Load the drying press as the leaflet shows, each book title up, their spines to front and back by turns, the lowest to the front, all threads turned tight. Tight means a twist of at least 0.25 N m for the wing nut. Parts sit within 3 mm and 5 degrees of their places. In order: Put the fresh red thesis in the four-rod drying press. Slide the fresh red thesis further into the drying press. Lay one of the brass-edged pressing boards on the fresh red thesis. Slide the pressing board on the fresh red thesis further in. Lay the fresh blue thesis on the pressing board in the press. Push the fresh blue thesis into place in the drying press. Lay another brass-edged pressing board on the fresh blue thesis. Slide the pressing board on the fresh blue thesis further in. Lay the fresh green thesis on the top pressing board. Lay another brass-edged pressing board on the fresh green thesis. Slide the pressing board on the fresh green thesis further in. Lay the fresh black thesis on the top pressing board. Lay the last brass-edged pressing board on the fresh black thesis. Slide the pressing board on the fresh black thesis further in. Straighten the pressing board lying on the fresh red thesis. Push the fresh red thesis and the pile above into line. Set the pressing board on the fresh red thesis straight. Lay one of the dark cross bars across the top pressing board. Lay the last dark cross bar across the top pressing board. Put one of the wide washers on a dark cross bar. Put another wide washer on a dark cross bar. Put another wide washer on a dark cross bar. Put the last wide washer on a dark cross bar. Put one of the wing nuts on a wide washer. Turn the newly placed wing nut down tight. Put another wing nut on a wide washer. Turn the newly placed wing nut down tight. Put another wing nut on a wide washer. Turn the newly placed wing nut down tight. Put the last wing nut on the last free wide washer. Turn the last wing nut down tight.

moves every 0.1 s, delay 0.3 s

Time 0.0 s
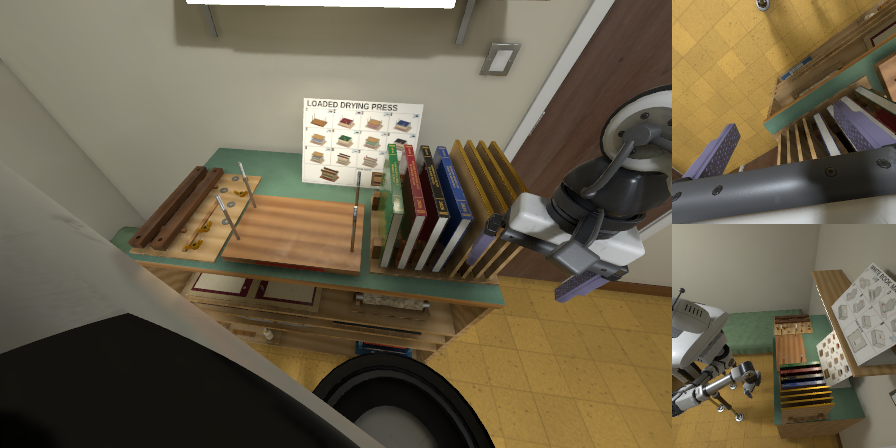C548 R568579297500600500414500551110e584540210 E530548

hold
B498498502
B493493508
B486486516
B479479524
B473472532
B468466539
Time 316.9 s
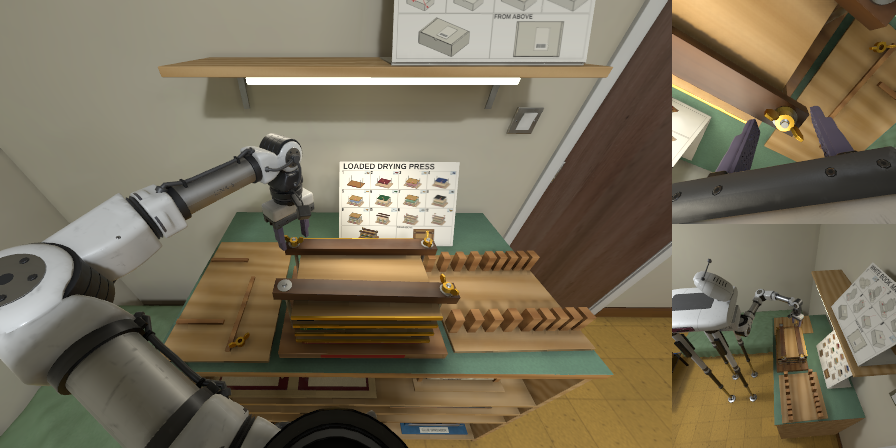C539 R474602363501600499430500429060e424551288 E500539

hold
R500500500500500500497
hold
R500500500500500500497
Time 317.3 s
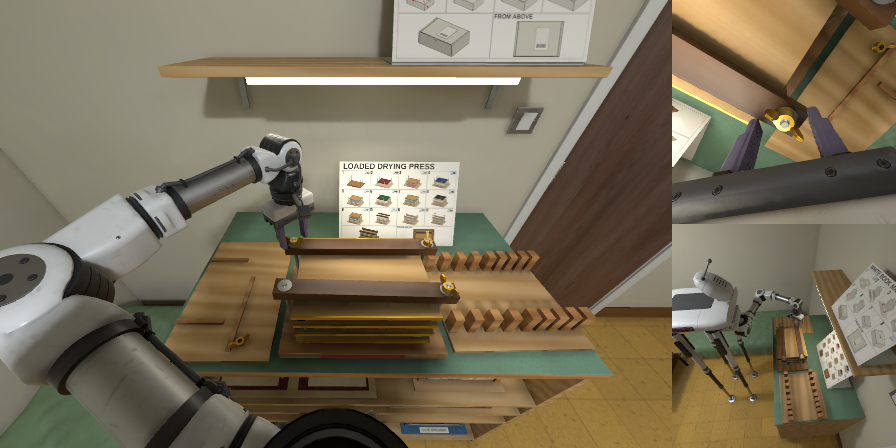C539 R474602362501600499430500429054e424551288 E500539

hold
R500500500500500500497
hold
R500500500500500500497
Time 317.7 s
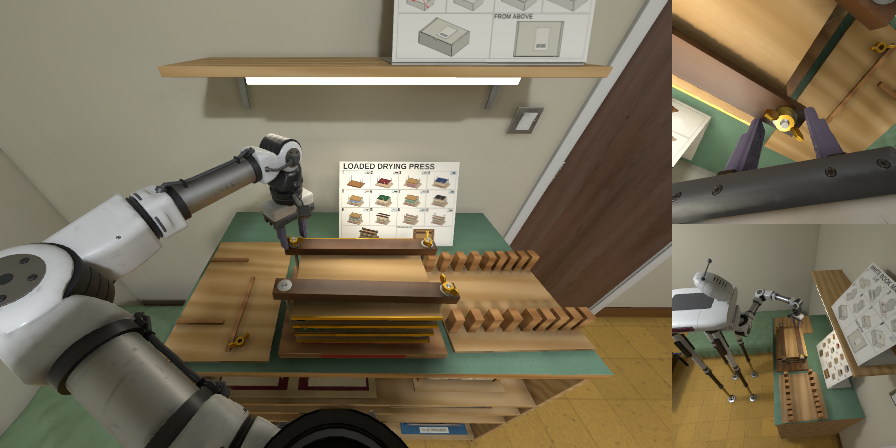C539 R474602362501600499430500429048e424551288 E500539

hold
R500500500500500500497
hold
R500500500500500500497
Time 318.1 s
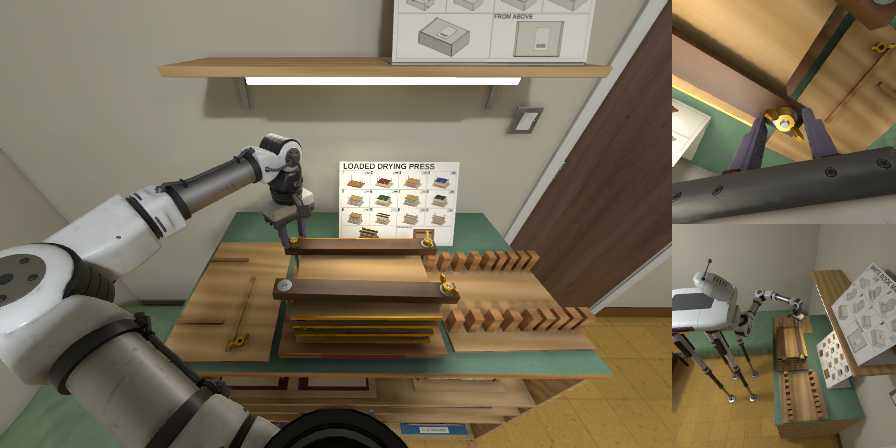C539 R474602362501600499430500429042e424551288 E500539

hold
R500500500500500500497
hold
R500500500500500500497
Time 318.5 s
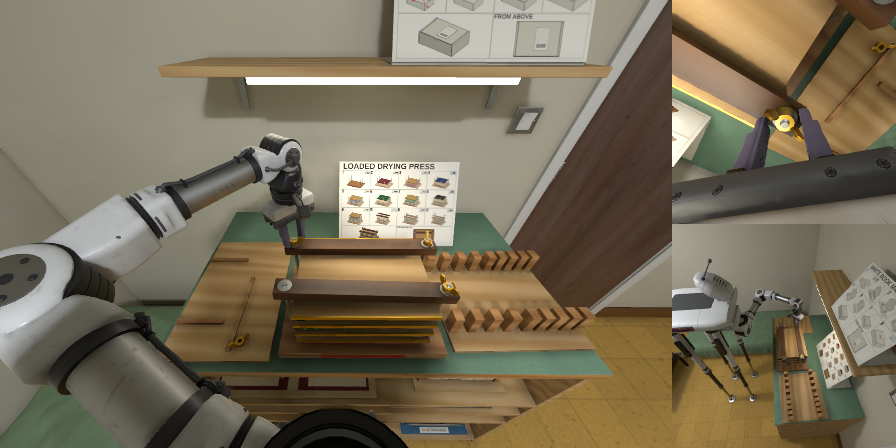C539 R474602362501600499430500429036e424551288 E500539

hold
R500500500500500500497
hold
R500500500500500500497
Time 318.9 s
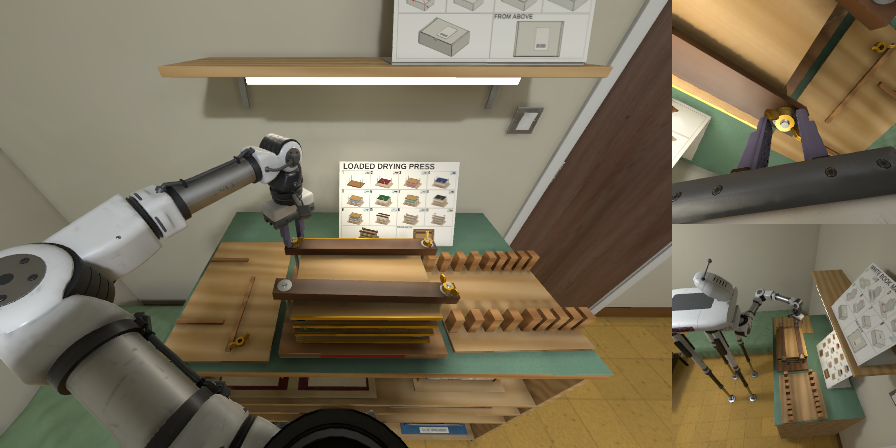C539 R474602362501600499430500429030e424551288 E500539

hold
R500500500500500500497
hold
R500500500500500500497
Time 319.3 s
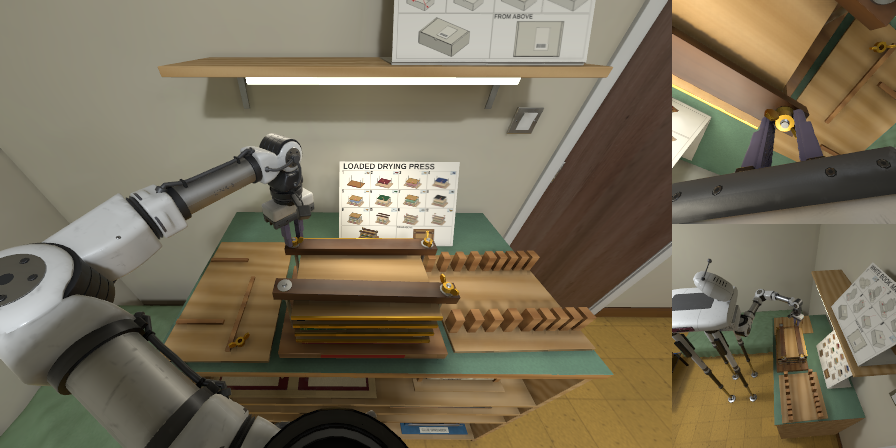C539 R474602362501600499430500429024e424551288 E500539

hold
R500500500500500500497
R501500501500500500497
R501500501500506500497
R501500501500516500500
R500500501500524500500
R500500501500527499500e499506502
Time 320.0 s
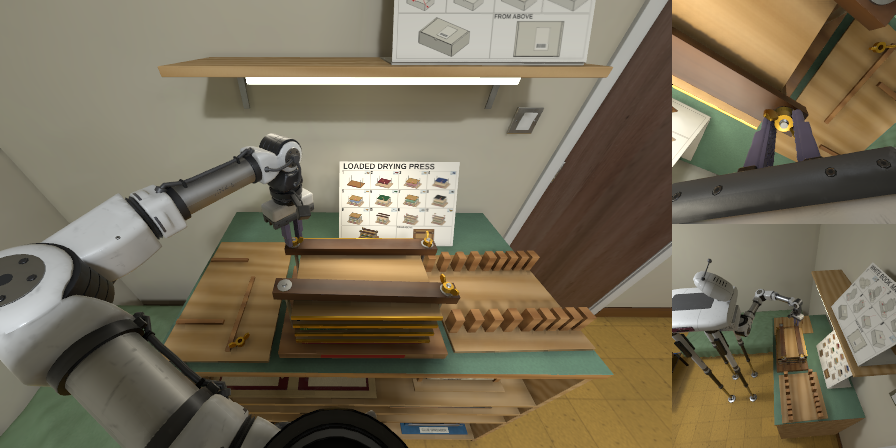C539 R474602362501600499430500429021e424551288 E500539

R500500501500527499500
R500500501500527500500
R500500501500527500500
R501500501500527500500
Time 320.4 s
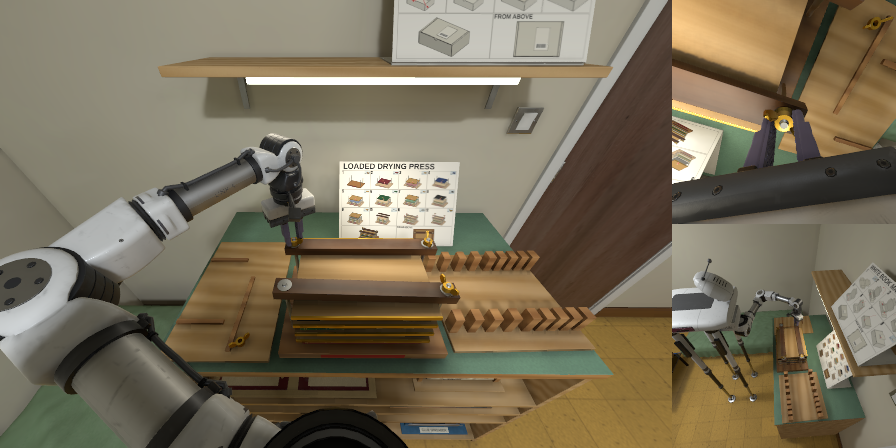C539 R474602362501600499413500450021e424554288 E500539

R501500501500528500500e499505501
R500500501500528500500
R500500500500529500500
R501500500500493500497e500499500
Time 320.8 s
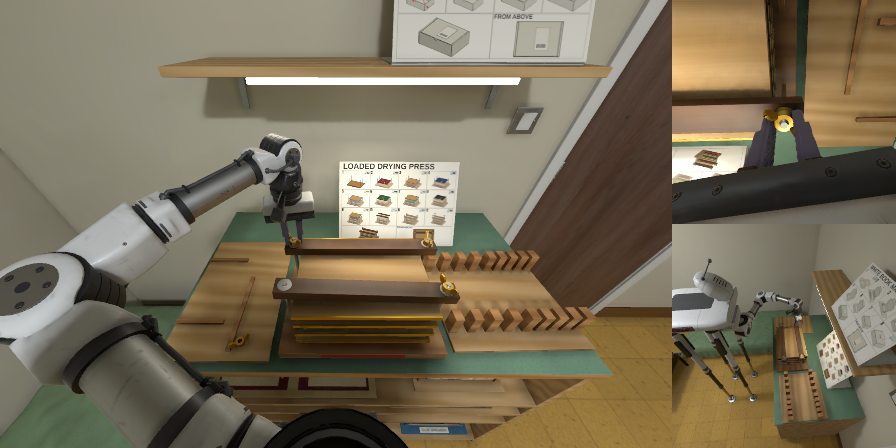C539 R474602362500600498401500484021e423557289 E500539

R501500499499484500497
R501500499499492500497
R501500500500504500497
R500500500500503500497
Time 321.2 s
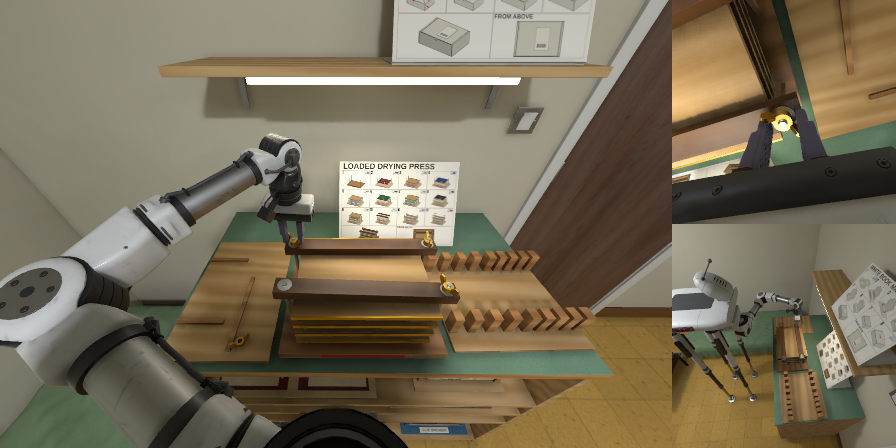C539 R474602362501600499400501502026e423558289 E500539

R500500500500502500497
R500500500500501500521
hold
hold
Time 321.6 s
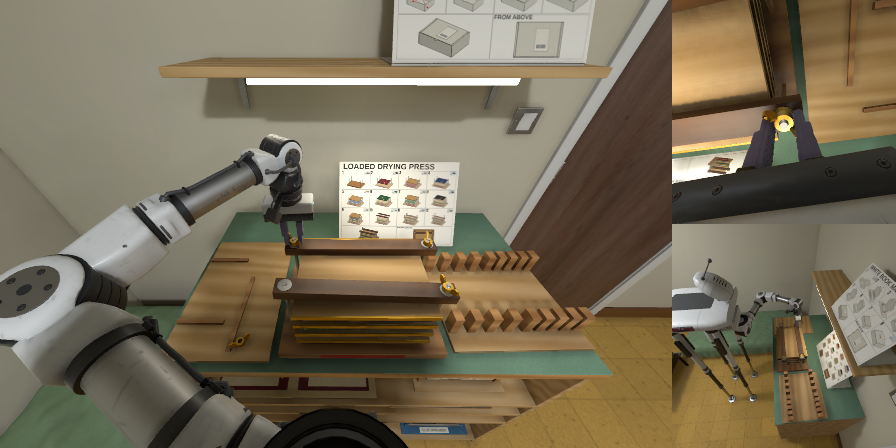C539 R474602362501600499400501493022e423557289 E500539

hold
hold
hold
R500495500
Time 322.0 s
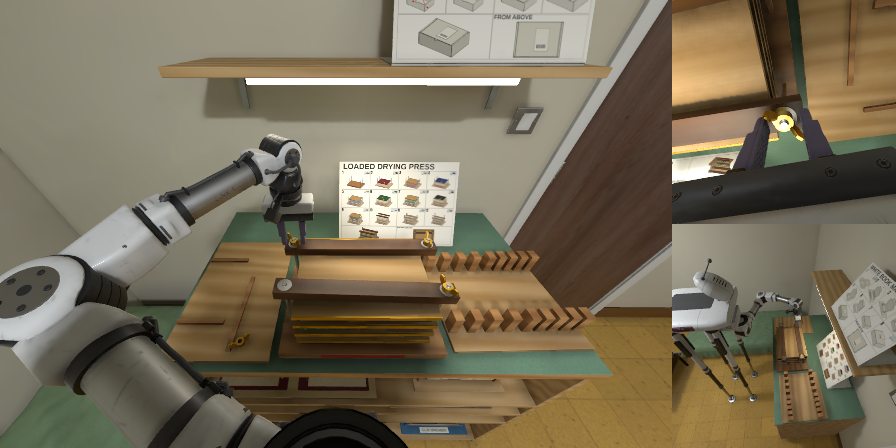C539 R474602362501600499400501494043e423557289 E500539

R500484500
R496475495500503500497
R488471483500509501500
R477476468500516500500e487491466
R468488455500523500500e482490447
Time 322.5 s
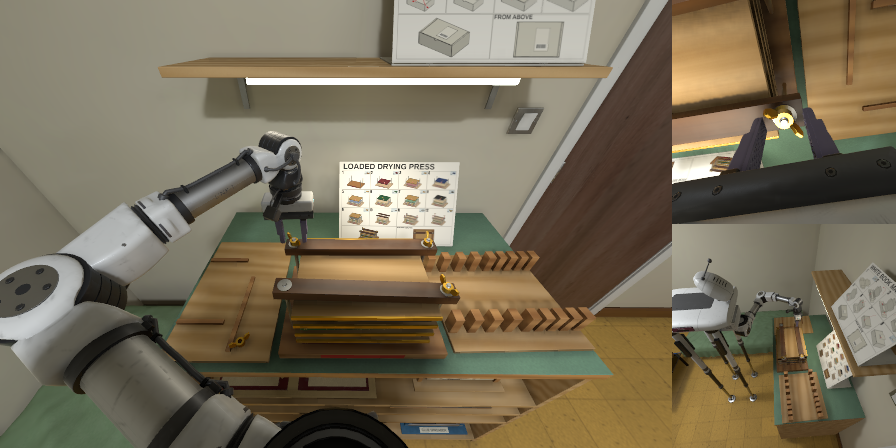C539 R474600362501600499400501494044e424556289 E500539

R464502449500527499497e480498437
R463513448500530500500e483503434
R465524453500531500497e485517440
R468537460499531500500e487530450
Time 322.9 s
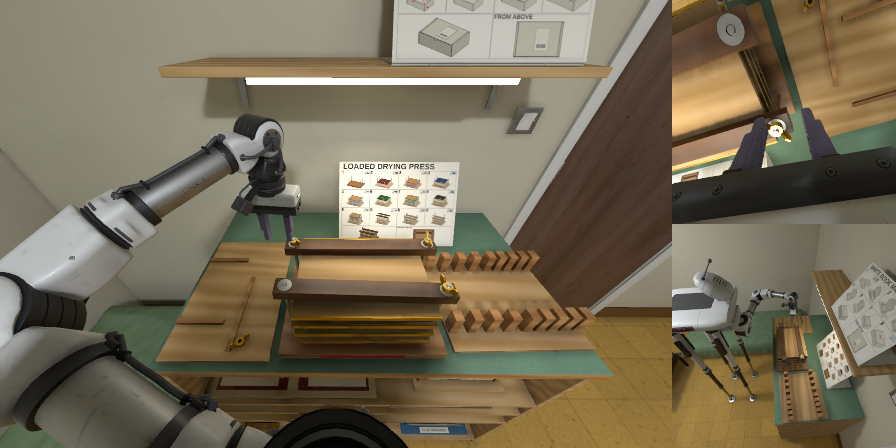C539 R466591351500600499401500515041e419553277 E500539

R473549468499530499497e490541461
R478556475499528500500e493543467
R485558480500523500497e497540474
R493555487500516500500e498534480
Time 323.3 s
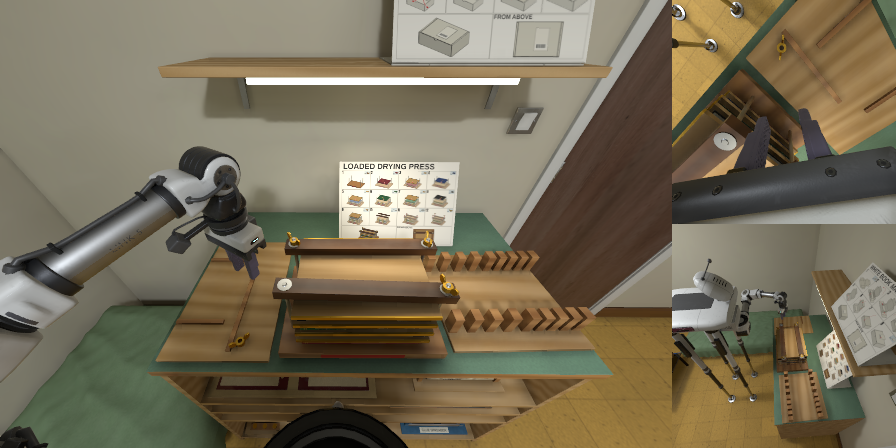C539 R452600332501600500416500554035e413559252 E500539

R499547493500509500497e499527489
R503536497
R503523499500501500497
R502510500
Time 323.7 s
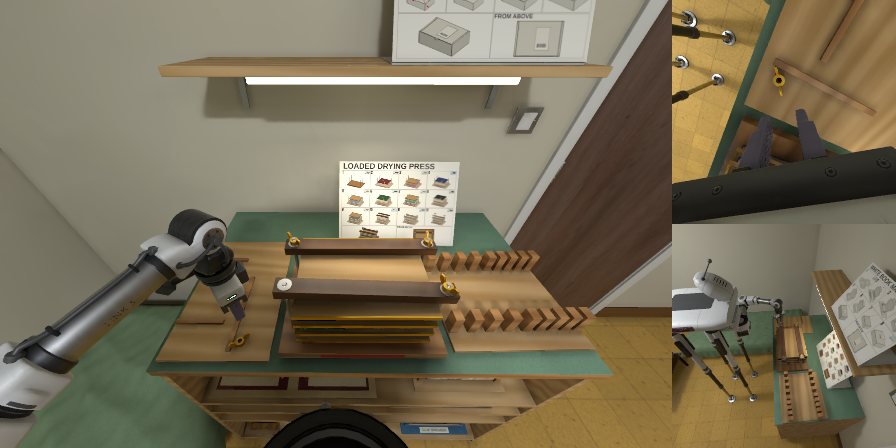C539 R445622324501600500438501578029e411575241 E500539

hold
hold
hold
R499509500
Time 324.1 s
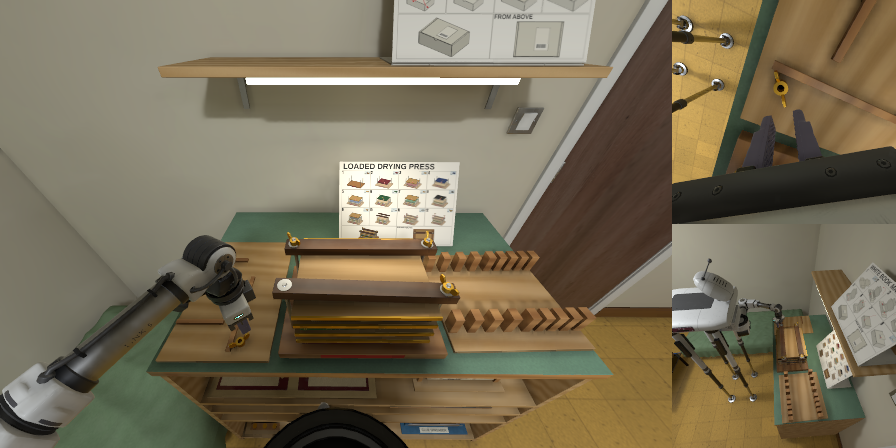C539 R446633323501600500441501580023e411581240 E500539

R499519500500500500497
R499525500
R499523500e501508500
R500519500
R500514500
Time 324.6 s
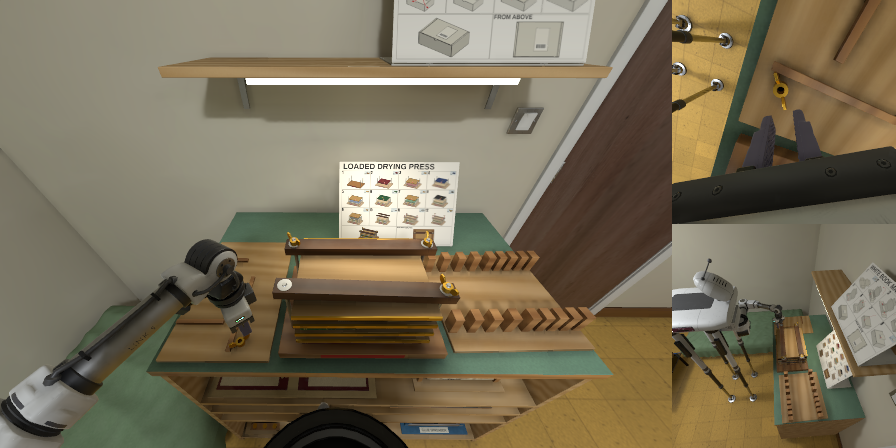C539 R446637323501600500440501580023e411583240 E500539

R500508500
hold
hold
R500499500500500500480
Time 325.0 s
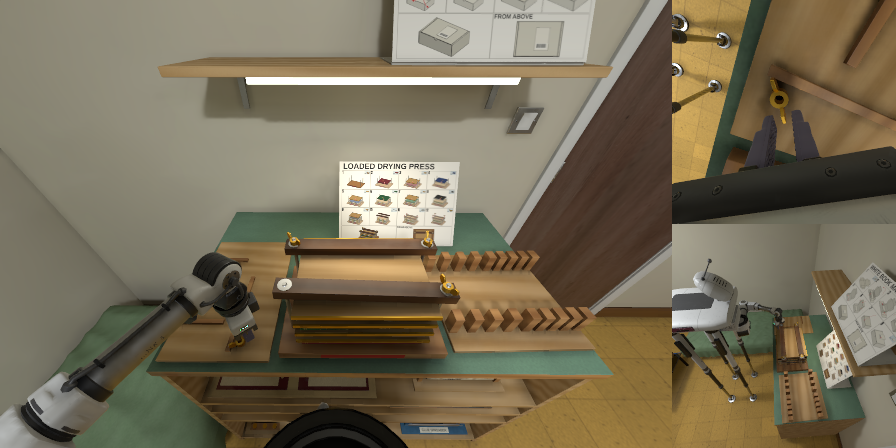C539 R446644323501600500440501580020e411586239 E500539

hold
R500500500
hold
hold
hold
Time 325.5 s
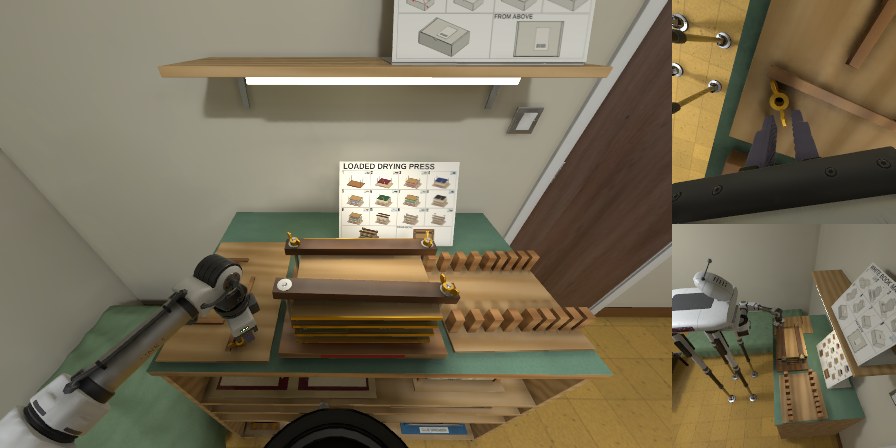C539 R446645323501600500440501580012e411587239 E500539

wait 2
R500489500
R500475500
R500458500500497501500
R500447501500493501500
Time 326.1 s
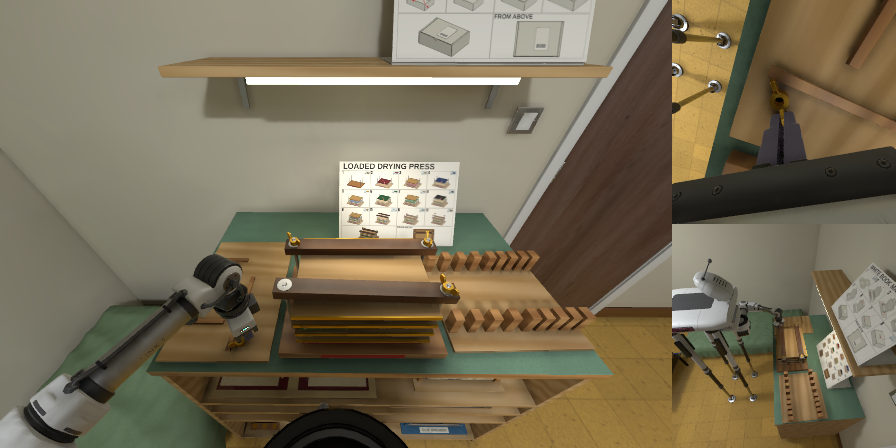C539 R446645323501600500440501580003e411587239 E500539

R500439501500490500500
R501436501500487500500e501461504
R504440502500480500500e503455505
R507449505500473500500e508444505
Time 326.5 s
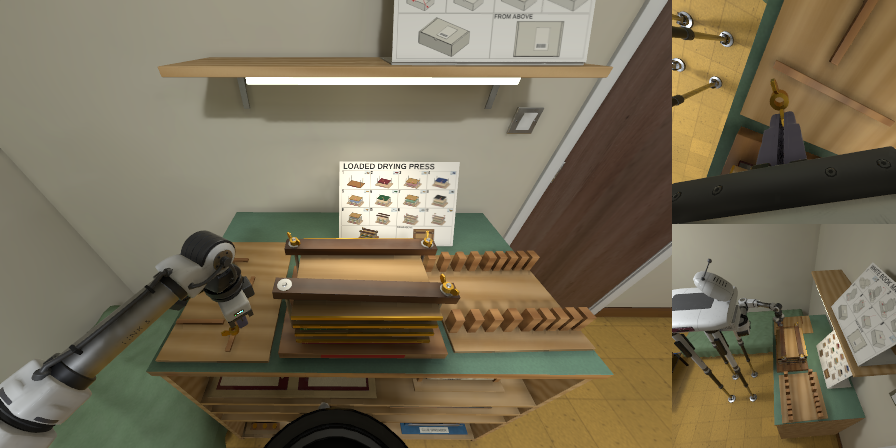C539 R446627323500600500436500577003e411580240 E500539

R509462507500469500500e509451505
R510472507500468500500e510460507
R511478507500467500500e507474509
R511479508500467500500e505482511
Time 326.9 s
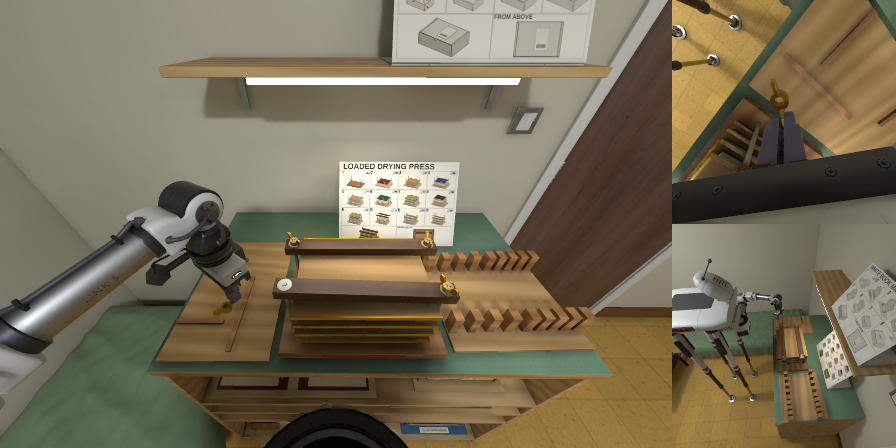C539 R448604324500600500416500554003e412562242 E500539

R511479508500467500500e506481510
R511480508500467500500e509476509
R515485510500466500500e508480512
R520491513500467500500e503493520
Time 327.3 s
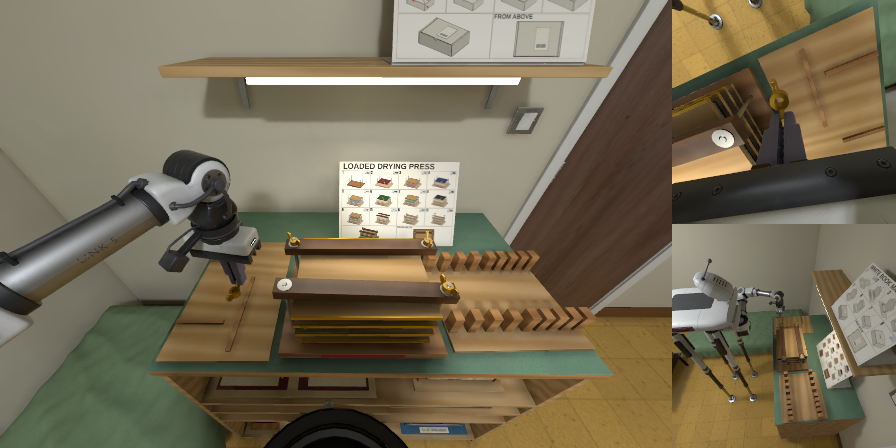C539 R452595327500600500401500511003e415550245 E500539

R524500515500469500500e500502526
R524505515500472500500e499506528
R521507512501478500500e499509524
R515505509501485500500e500506517
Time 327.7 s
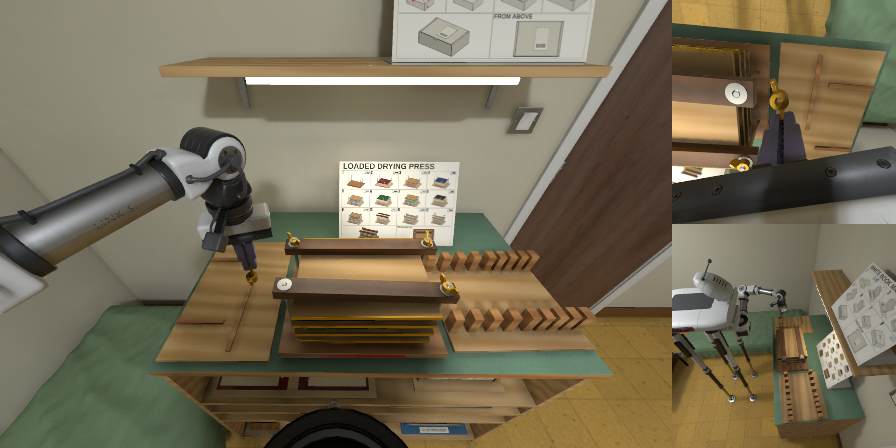C539 R459589332500600499406500465003e418542251 E500539

R507502505500492499500
hold
R500500500500500500500
hold
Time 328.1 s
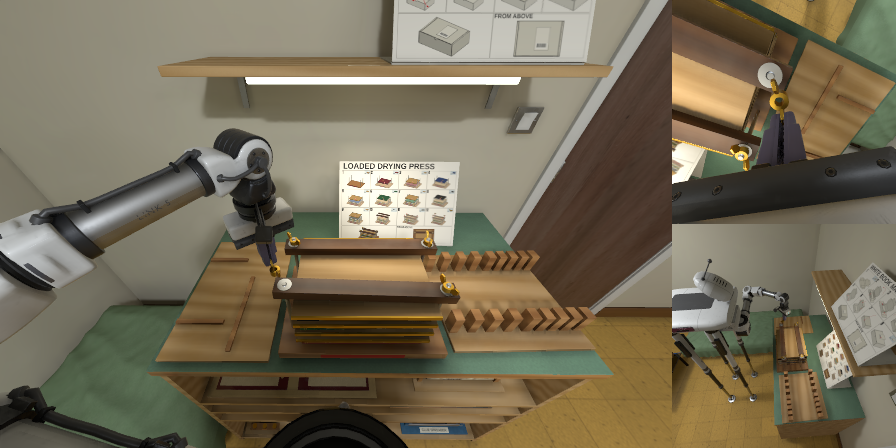C539 R467592336500600500420500440003e418545261 E500539

hold
R501500499
R502501497
R503502496
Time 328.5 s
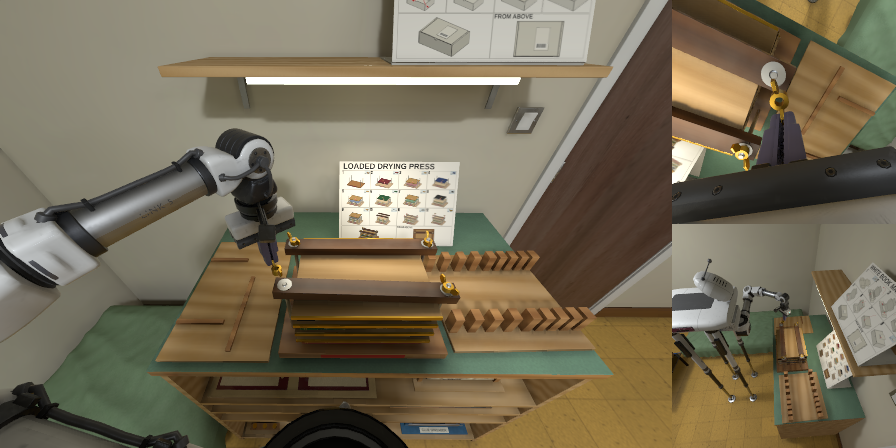C539 R467592336500600499420500440003e418545261 E500539

R503502496
R504502496
R504502496
R504502496
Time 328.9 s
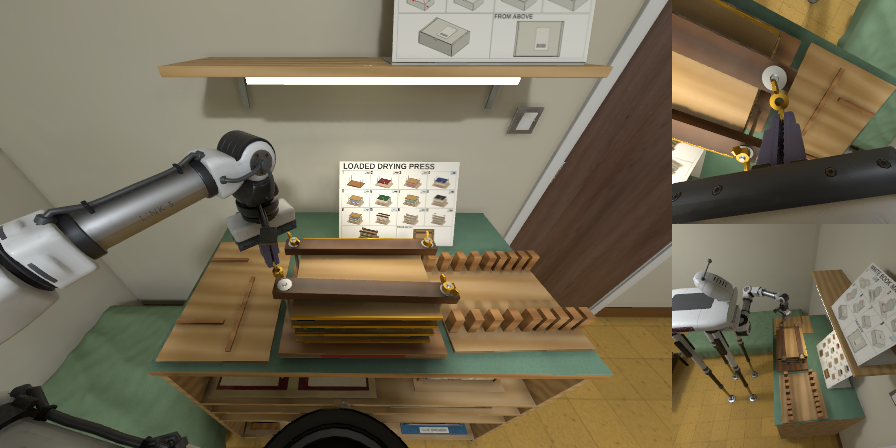C539 R468592335500600499420500440003e418545261 E500539

R503501496
R503501496
R504502496
R504503496
